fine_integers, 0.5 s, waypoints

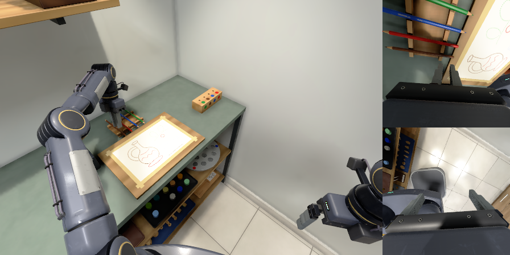R 241 -270 165, 0 0 -100, 0 -100 0, 110. L 544 453 74, -26 -9 -96, -30 -94 17, 16. Base. Camera 52 17 627, 69 14 -71, 20 -98 0
24064,-27018,16522,31408,1,-45,11000,54358,45334,7366,29445,-4843,-3728,1600,0,0,0

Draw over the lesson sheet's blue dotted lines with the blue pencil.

24086,-27107,16519,31413,2,-19,11000,56579,43801,7686,28618,2566,-1913,1600,7,18,5
